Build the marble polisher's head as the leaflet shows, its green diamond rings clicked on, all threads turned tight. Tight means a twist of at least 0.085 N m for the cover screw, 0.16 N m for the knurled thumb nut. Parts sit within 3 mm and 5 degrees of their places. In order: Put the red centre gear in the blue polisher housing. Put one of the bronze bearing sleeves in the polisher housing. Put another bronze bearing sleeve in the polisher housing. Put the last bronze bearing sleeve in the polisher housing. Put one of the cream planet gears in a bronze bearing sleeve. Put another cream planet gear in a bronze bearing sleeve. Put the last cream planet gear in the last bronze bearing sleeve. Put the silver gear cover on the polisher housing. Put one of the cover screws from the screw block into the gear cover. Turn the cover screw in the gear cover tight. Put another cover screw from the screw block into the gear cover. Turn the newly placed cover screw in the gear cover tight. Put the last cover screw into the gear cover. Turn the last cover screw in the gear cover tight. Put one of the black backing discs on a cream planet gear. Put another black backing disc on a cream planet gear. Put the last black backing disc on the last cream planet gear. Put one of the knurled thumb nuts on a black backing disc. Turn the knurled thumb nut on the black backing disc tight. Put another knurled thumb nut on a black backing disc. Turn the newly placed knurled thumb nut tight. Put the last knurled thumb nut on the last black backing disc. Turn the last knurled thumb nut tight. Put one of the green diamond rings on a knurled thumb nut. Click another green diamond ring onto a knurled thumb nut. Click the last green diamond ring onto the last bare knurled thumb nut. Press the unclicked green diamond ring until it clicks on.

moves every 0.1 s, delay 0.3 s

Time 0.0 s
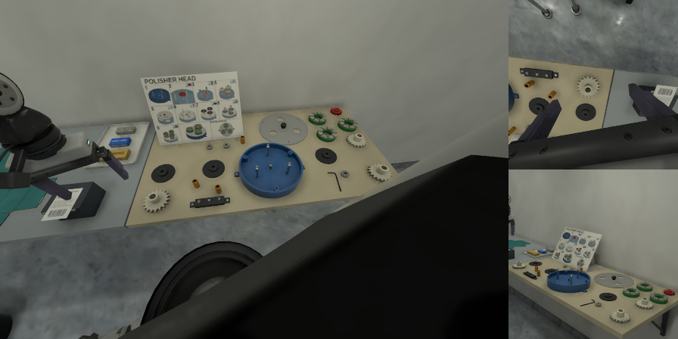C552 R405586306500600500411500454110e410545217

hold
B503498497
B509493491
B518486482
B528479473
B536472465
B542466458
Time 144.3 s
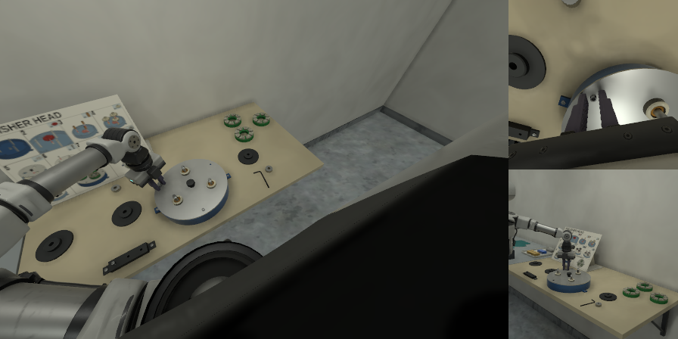C552 R410636337500600500531500595018e402556249

R500500500500444500500
R500500500500444500500
R500500500500448500500
R500500500500467500500
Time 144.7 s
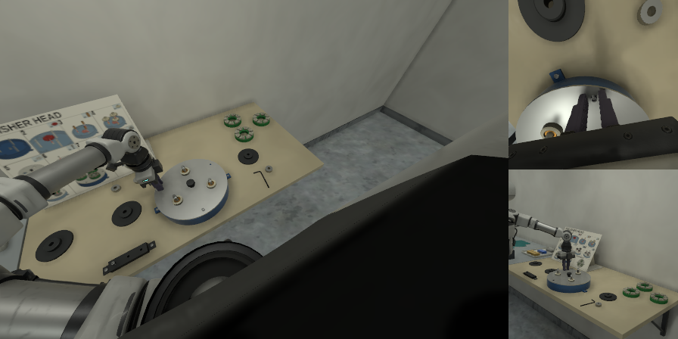C552 R410636337500600500451500587018e403552250

R500500500500487499500
hold
R499500500500500500482
hold
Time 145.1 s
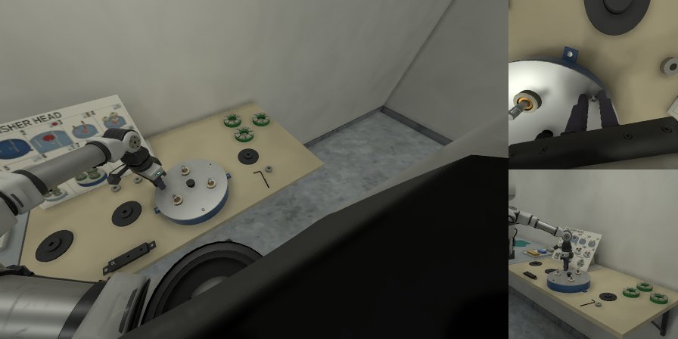C552 R410636337500600501410500544018e404548251

hold
hold
hold
hold
R500500500500504500500
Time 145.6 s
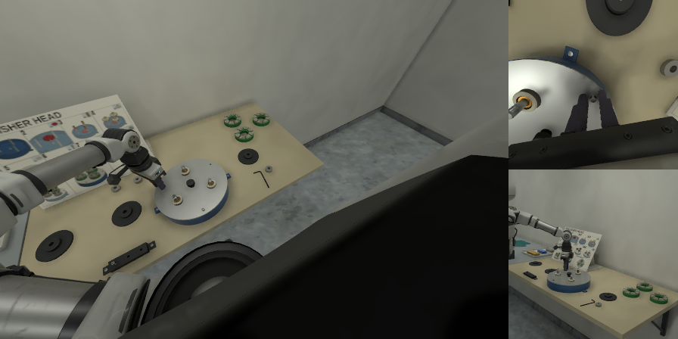C552 R409636337500600501410500543014e404548251

R500500500500523500500
R501500500500544500500
R501500500500554500500
R501500500500556500500e496514496
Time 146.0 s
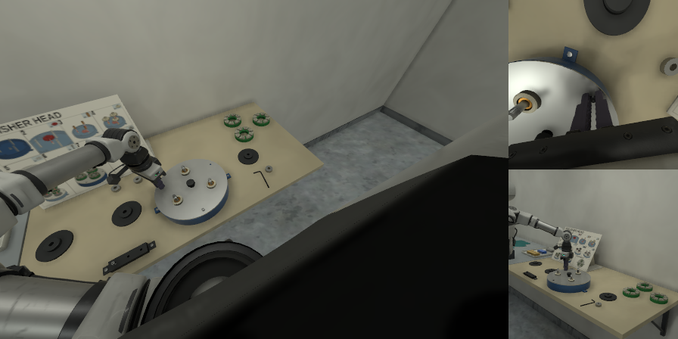C552 R409636337500600501412500548008e404548251

R501500500500556500500
R501500500500556500500
R501500500500557500500
R501500499500557500500
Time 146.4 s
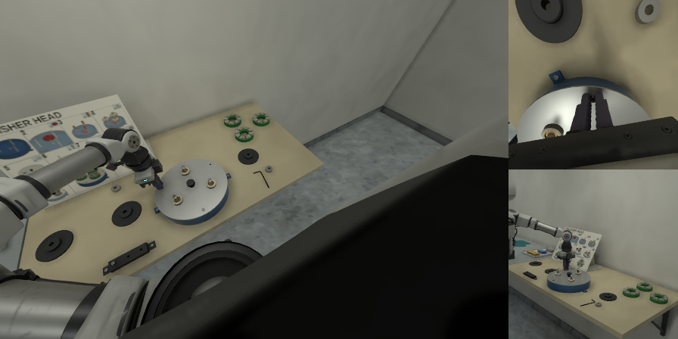C552 R409636337500600500472500596008e403552250

R501500499500556500500
R501500499500556500500
R501500499500556500500
R501500499500556500500
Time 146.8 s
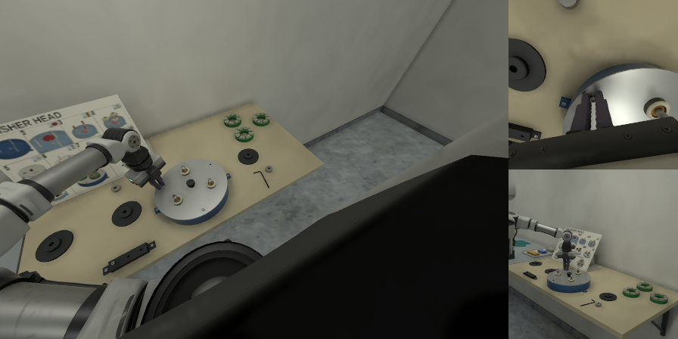C552 R409636337500600500552500586008e402556249

R501500499500557500500
R500500499499557500500
R500500499499556500500
R500500499500556500500e499508499
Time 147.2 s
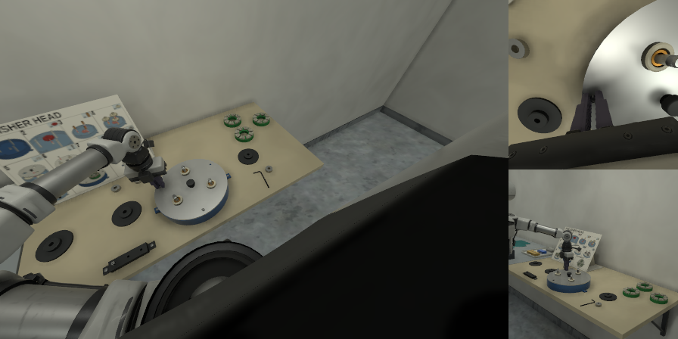C552 R409636337500600500598500520008e401559249

R500500499500556500500
R500500499500556500500
R500500499500557500500
R499500499500557500500
